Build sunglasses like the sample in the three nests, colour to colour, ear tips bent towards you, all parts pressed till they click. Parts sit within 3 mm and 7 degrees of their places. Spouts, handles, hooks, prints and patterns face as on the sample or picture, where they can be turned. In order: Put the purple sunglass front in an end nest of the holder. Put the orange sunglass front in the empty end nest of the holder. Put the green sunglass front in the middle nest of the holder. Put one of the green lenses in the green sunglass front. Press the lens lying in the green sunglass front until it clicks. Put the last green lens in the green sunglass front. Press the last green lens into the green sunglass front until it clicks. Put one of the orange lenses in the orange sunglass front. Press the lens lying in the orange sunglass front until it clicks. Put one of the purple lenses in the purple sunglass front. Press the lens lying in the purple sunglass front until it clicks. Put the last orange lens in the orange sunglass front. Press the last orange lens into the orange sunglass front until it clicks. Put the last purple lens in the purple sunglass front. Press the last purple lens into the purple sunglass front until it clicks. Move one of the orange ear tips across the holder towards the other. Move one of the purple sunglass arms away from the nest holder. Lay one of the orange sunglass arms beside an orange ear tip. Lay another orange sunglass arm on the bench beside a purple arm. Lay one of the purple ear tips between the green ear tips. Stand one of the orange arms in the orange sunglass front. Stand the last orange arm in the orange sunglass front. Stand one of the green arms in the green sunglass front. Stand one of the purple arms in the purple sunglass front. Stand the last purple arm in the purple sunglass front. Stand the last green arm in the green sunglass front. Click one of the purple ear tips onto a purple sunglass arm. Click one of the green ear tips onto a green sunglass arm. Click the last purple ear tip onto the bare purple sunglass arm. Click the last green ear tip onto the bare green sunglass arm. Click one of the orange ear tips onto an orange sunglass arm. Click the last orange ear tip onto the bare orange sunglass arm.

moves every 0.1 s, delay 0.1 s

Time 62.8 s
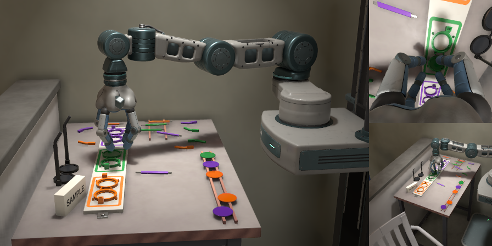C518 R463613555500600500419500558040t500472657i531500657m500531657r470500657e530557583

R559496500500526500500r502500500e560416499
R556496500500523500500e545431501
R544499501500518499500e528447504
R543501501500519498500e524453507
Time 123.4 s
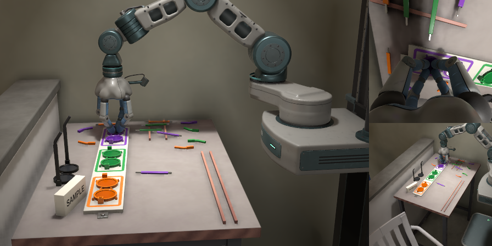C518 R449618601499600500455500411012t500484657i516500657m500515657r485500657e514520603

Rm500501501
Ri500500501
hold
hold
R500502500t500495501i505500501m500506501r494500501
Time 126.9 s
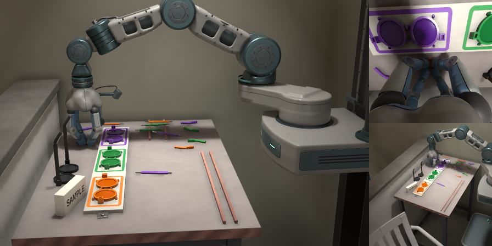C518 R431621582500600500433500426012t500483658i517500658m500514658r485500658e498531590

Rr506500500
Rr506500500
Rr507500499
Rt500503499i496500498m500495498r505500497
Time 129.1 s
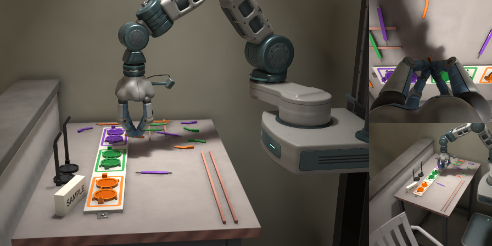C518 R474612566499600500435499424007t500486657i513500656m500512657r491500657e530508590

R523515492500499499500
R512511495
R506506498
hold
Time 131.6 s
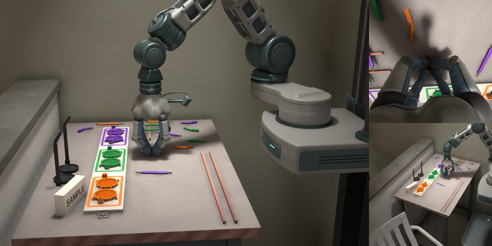C518 R480621563500600500430500428019t500481658i519500657m500519657r481500657e530510587

Rt500501500
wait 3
R500498500
R500494500
R500489500
R500485500
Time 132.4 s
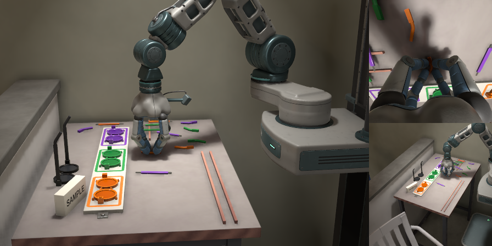C518 R480620563500600500430500428018t500481658i519500658m500519657r481500657e531509588

R500486500
R500491500
hold
R500499500
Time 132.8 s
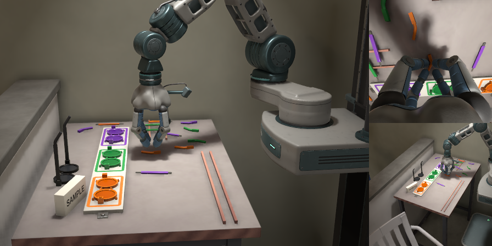C518 R480615563500600500430500428018t500481658i519500658m500519657r481500657e533507589

hold
hold
R501499489t500499500i501500500r499500500
R502498476500501500500
R504497461500502500500
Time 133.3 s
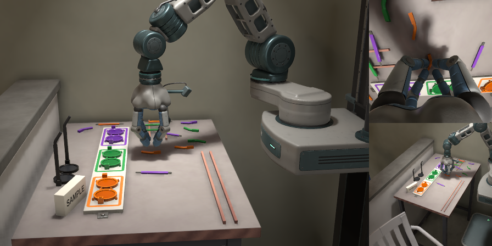C518 R480614561500600500430500428019t500481658i519500658m500519657r481500657e532507587

R505496452500503500500e495504478
R506496447500503500500e496507474
R506496448500503500500
R505497459
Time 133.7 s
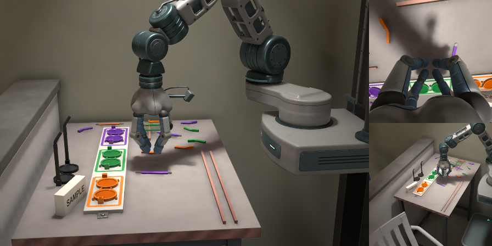C518 R482613541500600500427500431019t500480658i520500658m500519657r481500657e530509577

R503498472500501500500
R501499485
R500499492499501500500
hold
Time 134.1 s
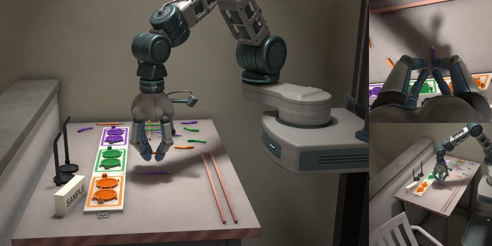C518 R483612530500600501426500433019t500480658i520500658m500519657r481500657e529510572

hold
hold
hold
hold
R501508500
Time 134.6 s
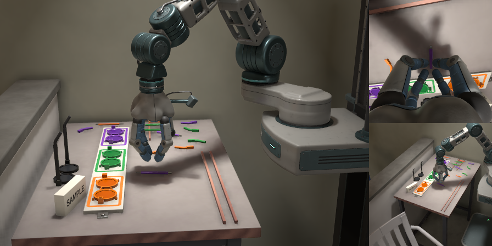C518 R483612530500600500426500433019t500480658i520500658m500519657r481500657e529510572

R501517499500499500500
R500520499
R499517500
R500513500
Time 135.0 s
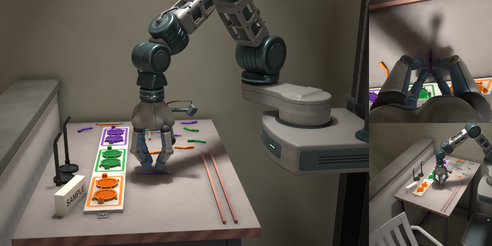C518 R483619530500600500426500432019t500480658i520500658m500519657r481500657e526512570

R500510500
R500506500
hold
hold
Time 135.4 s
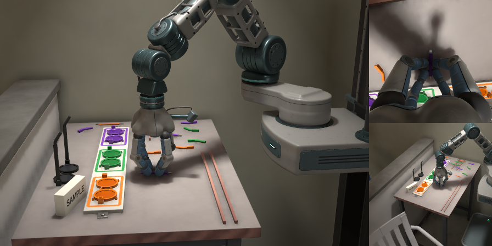C518 R483622530500600500426500432019t500481657i519500657m500519657r481500657e526513569

R500502500t500505500i495500500m500495500r504500500
R500503500
Rt500505500r504500500
Rt500505500i495500500m500495500r505500500
Rt500505500i495500500m500495500
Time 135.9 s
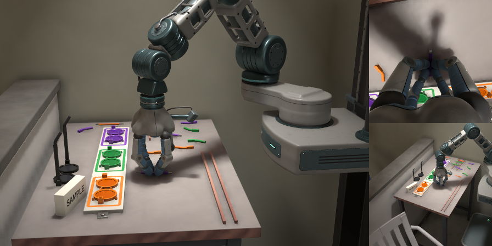C518 R484622529500600500426500432011t500485658i515500657m500515657r484500657e526513569

Rt500505500i495500500m500495500r505500500
Rt500506500i494500500m500494500r506500500
R500500501t500507499i493500499m500493499
R500494501i492500499m500493499r507500499
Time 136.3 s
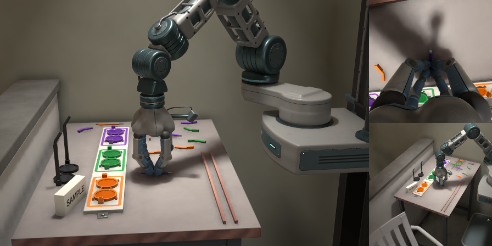C518 R484621529500600500426500432006t500488659i513500659m500513659r487500659e526513569

R505489503t500506497i493500497m500493497r506500497
R515487508500498500500t500509496i488500494m500489494r511500495
R529490514500497500500t500511494i484500491m500484491r515500492
R542493521500495500500t500512493i483500490r516500491
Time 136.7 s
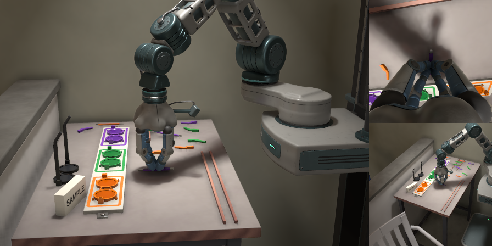C518 R488617532500600500428500431001t500490659i512500660m500510659r489500659e531509573

R551495525500494500500
R555496527500494500500
R548497523501495499500
R535498517501496499500e525493516
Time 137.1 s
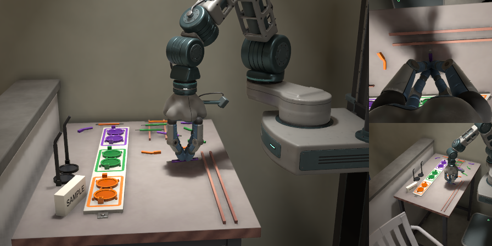C518 R508615542499600500433499426000t500490658i512500660m500509659r490500658e546502583

R521499510
R512499506500499499500
R505500502
R501500500
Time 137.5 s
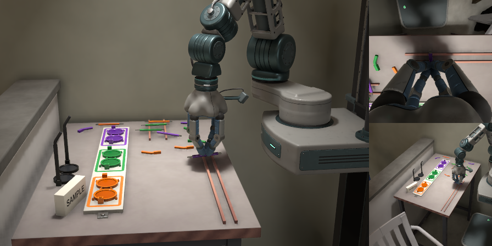C518 R517615546500600500435500424000t500490658i512500660m500509659r490500658e551501586

hold
hold
R500500500
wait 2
R500504500
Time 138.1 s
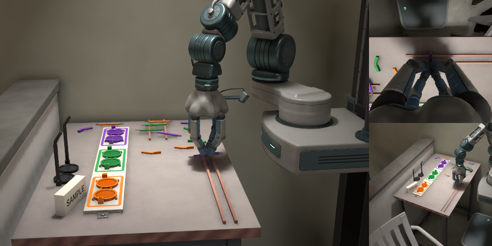C518 R517615546500600500435500424000t500490658i512500660m500509659r490500658e551501586

R500508500
R500511500
R501510501
R501506501
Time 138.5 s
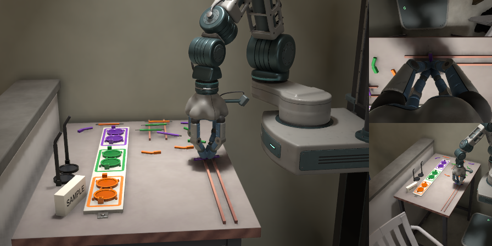C518 R517618546500600500435500424000t500490658i512500660m500509659r490500658e549502585

R501504501
hold
hold
R500500500500500500500
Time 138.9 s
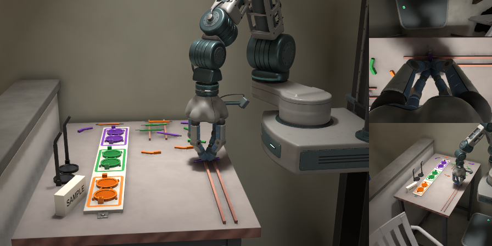C518 R517618546500600500435499424000t500490659i512500659m500509658r490500658e549502585

hold
hold
hold
R500500500
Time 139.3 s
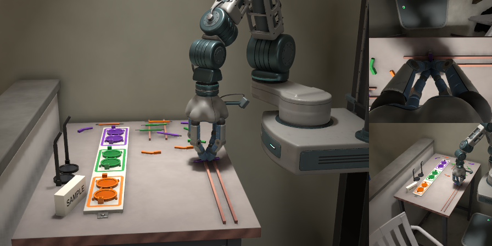C518 R517618546500600500435499424000t500490659i512500659m500509658r490500658e550502585

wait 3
Rt500510494i484500491m500487492r513500492
Rt500505496i490500493m500493494r507500494
Rt500496498i500500496m500504497r497500497
Rt500491499i507500498m500510499r491500499
Rt500491500i508500499m500510500r491500500
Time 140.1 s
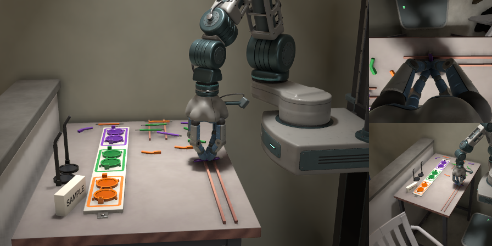C518 R517618546500600500435500424004t500488657i513500657m500511657r488500657e550502585

Ri506500501
Rm500503501r497500501
hold
Rt500501500
Rr501500500
Ri499500500m500499500
R500498500
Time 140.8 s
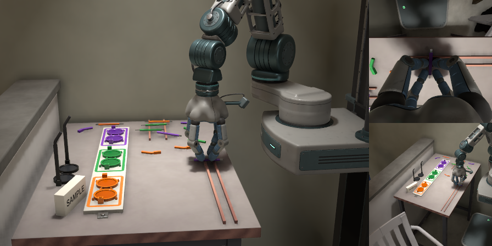C518 R517618546500600500435500424019t500481657i519500658m500520658r480500657e550502585

R500494501r501500500
R500488501
R501485500
R500489499
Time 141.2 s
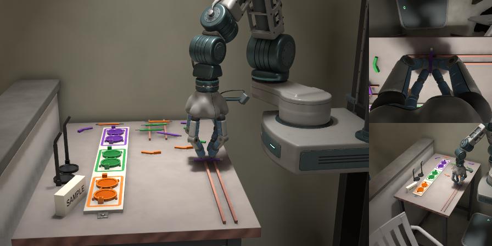C518 R517614546500600500435499424019t500481657i519500658m500519658r481500657e552500587

R500495500
hold
hold
R500500500
hold
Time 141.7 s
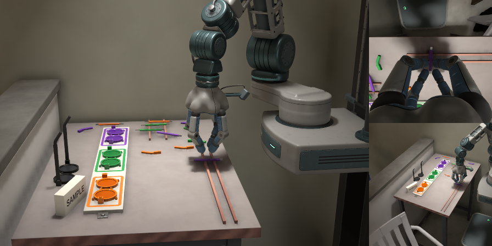C518 R517613546500600500435500424019t500481657i519500658m500519658r481500657e552500588

Rt500501500i498500500m500499500r501500500
R497499506501500500500t500502499i495500498m500496498r504500498
R493499515t500505498i491500496m500491496r508500496
R486499529502500500500t500502500i497500499m500497499r503500499
R479499542503499500500t500503499i495500498m500495498r505500498
R474498551503498500500t500505498i492500496m500493497r507500497
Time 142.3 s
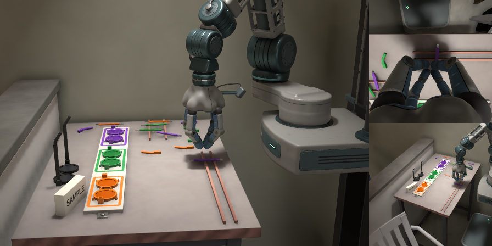C518 R513612554500600502436501423010t500485656i513500656m500514655r486500655e552499591

R472498556503498500500t500499501i504500502m500503502r497500502
R471498559504499501500
R470498559505499501500
R470498559505498501500
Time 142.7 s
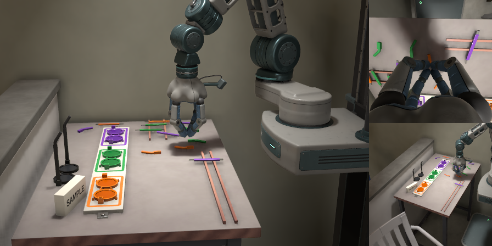C518 R501612578499600506437504422011t500484657i515500657m500515657r485500656e551500598

R471498559504498501500
R471498559504498501500e489508514
R470498559505499501500e487511514
R471498557505499501500e484509513
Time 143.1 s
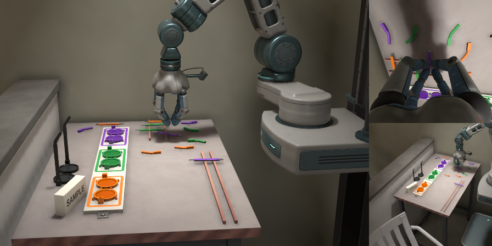C518 R489611603499599511440508421013t500484657i516500658m500516657r484500657e546503604

R472498554504498501500e483509514
R477499543503498501500
R485499530
R490499517502500501500
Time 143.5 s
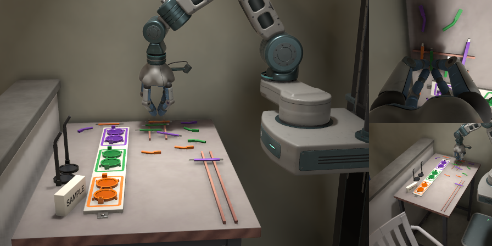C518 R479610623498599515441511420013t500484657i516500658m500516657r484500657e540506609

R494500508
R497500503
hold
hold
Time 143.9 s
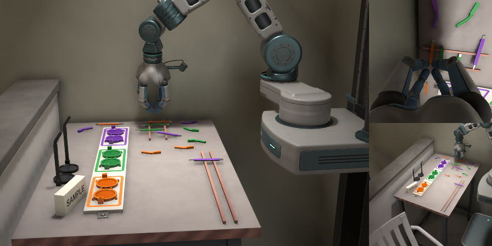C518 R477610627498599517441512420013t500484657i516500658m500516657r484500657e538507610

hold
hold
R503507502500503500500
R506514503500507500500
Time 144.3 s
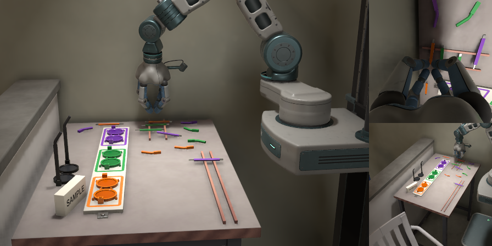C518 R477610627497599517441512420013t500484657i516500658m500516657r484500657e538507610

R507517504500508500500
R506516503500507500500
R504515502500505500500
R501513501
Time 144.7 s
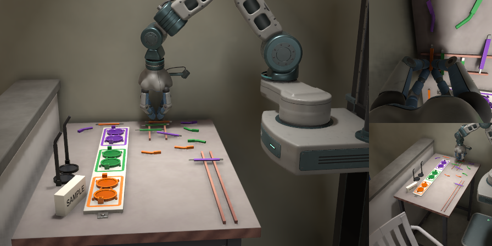C518 R480617628499599517433512427013t500484657i516500658m500516657r484500657e536509610

R500508500
hold
hold
hold
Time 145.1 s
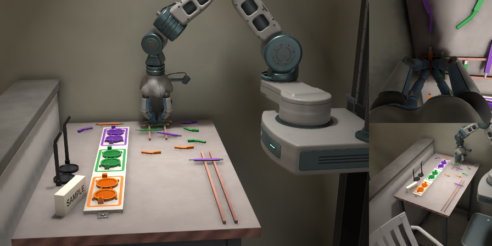C518 R480620628500599517432512427013t500484657i516500658m500516657r484500657e535509610

Rt500505500i495500500m500495500r504500500
hold
Rt500505500i497500500r504500500
R500500500t500506500i501500500m500500499r505500500
Rt500507499i501500499m500501499r506500500
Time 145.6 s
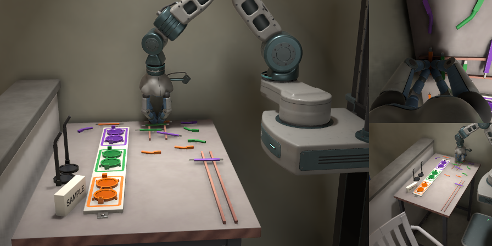C518 R480620628500599517432512428008t500487659i515500659m500514658r486500658e535509610

Rt500508498r506500499
Rr507500499
Rt500506497i493500498m500494498r506500497
Rt500509495i489500495m500489495r510500494
Rt500511494i487500494m500487494r513500492
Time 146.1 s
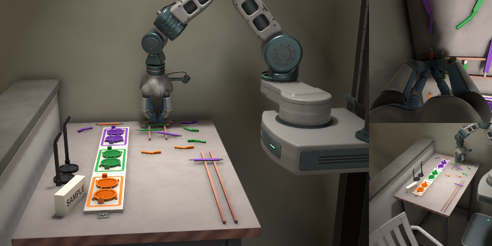C518 R480619628499599517432512428005t500490659i514500658m500514657r489500659e535509610

Rt500511494i487500493m500488494r514500492
Rt500511494
Rm500489494
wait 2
R500495499
R502489496
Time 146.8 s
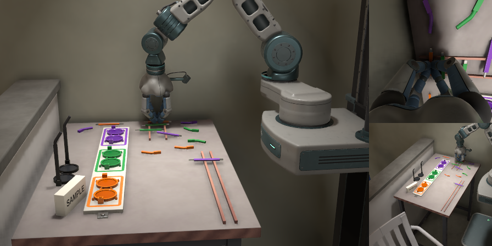C518 R480619628500599517432512427003t500490659i513500657m500512657r489500658e535509610

R507488486t500510495i489500495m500490496r512500494
R514491473t500509496i491500496m500492497r510500495
R520495459500499500500
R525498450
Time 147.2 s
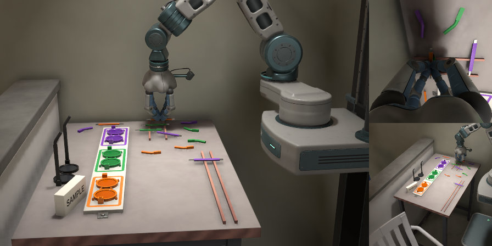C518 R485615618499598517433512427003t500490659i513500657m500512657r489500658e541505606

R528500445500499500500
R528500444500499500500t500509495i490500495m500491495r512500494
R528500444t500510494i489500494m500490494r513500493
R529500444500499499500t500511494i487500493m500489494r514500492e513497483
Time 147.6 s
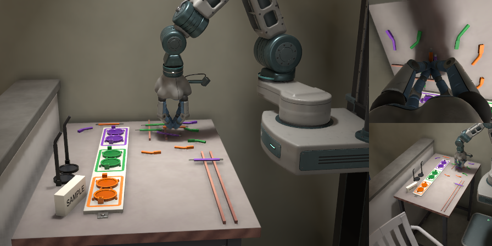C518 R497615595498598518434512426003t500490659i513500657m500512657r489500658e547501598

R529500444
R529500445499499499500
R526500447
R524500452499499499500
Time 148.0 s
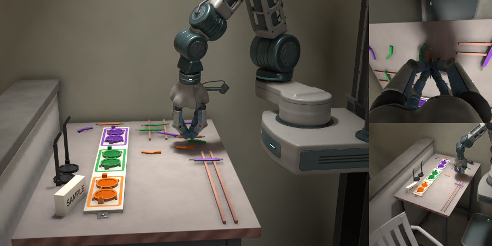C518 R508615572498598518435512425003t500490659i513500657m500512657r489500658e551500591

R519500463
R512500476500499500500
R506500487t500510495i489500495m500491495r512500494
R503500493t500509495i491500495m500493496r510500494
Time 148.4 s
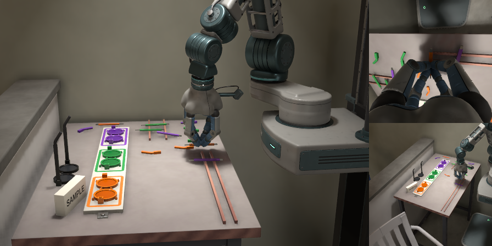C518 R514615561498598518435513425003t500490659i513500657m500512657r489500658e551500586

R501500497499500499500
hold
hold
R500500500i491500496
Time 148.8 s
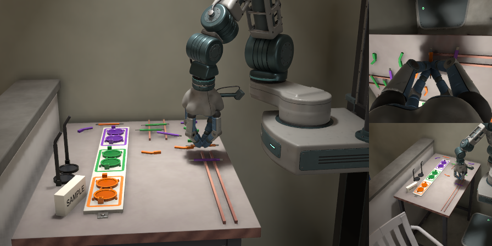C518 R515615560499598517436512425003t500490659i513500657m500512657r489500658e550500586

hold
hold
R500504500
R501509500
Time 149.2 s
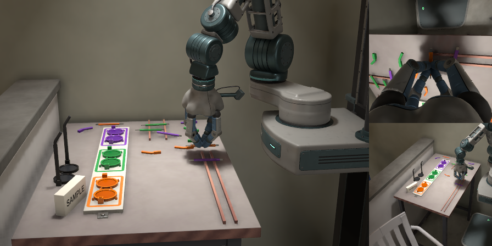C518 R515615560499599517436512425003t500490659i513500657m500512657r489500658e550500586

R501511501500499500500
R500510500
R500506500
R500502500
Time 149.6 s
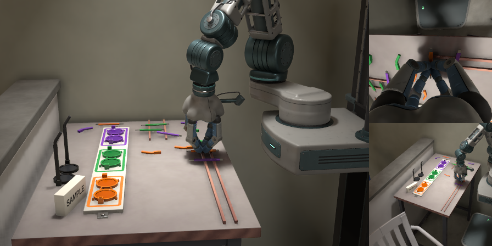C518 R515619560499598517436513424003t500490659i513500657m500512657r489500658e548501584

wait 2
Rt500507496i492500496m500494497r509500495
Rt500501498i498500498m500499499r502500498
Rt500494499i504500499m500504500r495500499
Rt500491499i506500500m500506500r493500499
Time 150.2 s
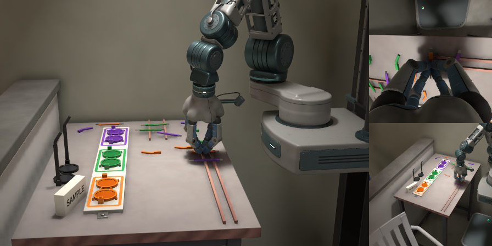C518 R515619560499599517436512424004t500489658i513500657m500512657r488500658e548501584

Rt500493500m500506501r493500500
hold
hold
hold
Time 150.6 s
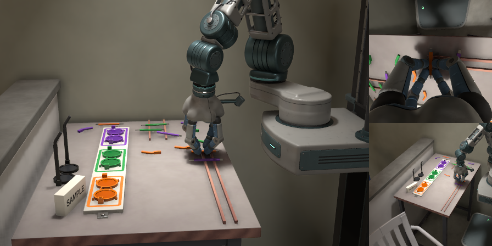C518 R515619560499599517436512424018t500482658i519500657m500518657r481500657e548501584

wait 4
R500498500
R500494500
R500489500
R500485500
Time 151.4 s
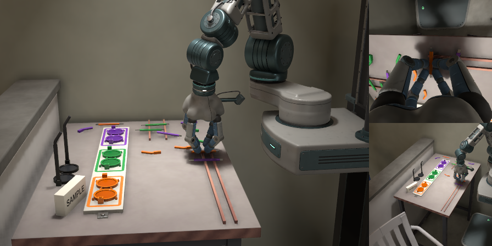C518 R515617560499599517436512424018t500482658i519500657m500518657r481500657e550501585

R500486500
R500491500
hold
hold
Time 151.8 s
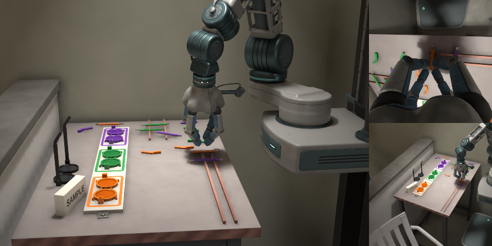C518 R515613560499599517436512424018t500482658i519500657m500518657r481500657e551499588

R500500500
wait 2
R492500506t500503499i497500499m500497499r503500499
R484500514501500500500t500506498i492500497m500492497r508500497
R472500524t500502499i498500499m500497499r503500499
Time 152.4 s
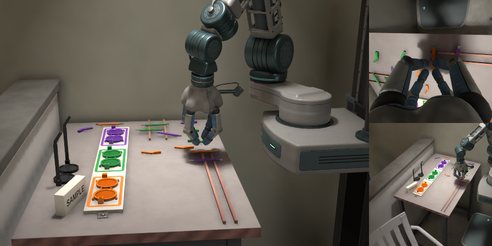C518 R512613563499598518436513424013t500484657i516500657m500516657r483500657e550500588

R463499532501501501500t500503499i495500498m500494498r506500498
R456499538502501501500t500498501i503500502m500503502r498500502
R453500541t500498501i502500502e480509506
R451500542502500500500e477511507
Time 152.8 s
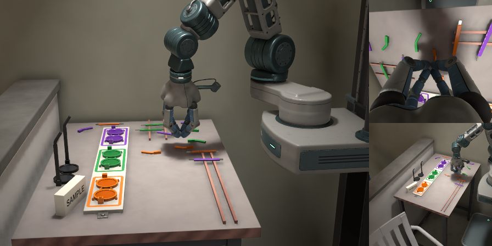C518 R495613577499598519436514425011t500485657i515500657m500515657r485500657e543502590

R451499544502500501500e475512508
R450499543502500501500r499500500
R450500542502500501500
R450500542502500501500
